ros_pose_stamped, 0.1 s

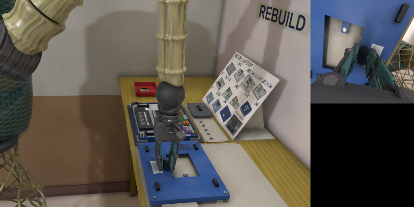R 400 -501 37, -2 -2 -100, -82 58 0, 27. Camera -239 -1053 607, 66 63 -40, 71 -71 5
pose: {position: {x: 0.4001, y: -0.5008, z: 0.0371}, orientation: {x: 0.460, y: -0.888, z: 0.006, w: 0.013}}
gripper: {position: 0.0271}

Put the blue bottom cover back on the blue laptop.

pose: {position: {x: 0.4001, y: -0.5013, z: 0.0357}, orientation: {x: 0.460, y: -0.888, z: 0.006, w: 0.013}}
gripper: {position: 0.0002}
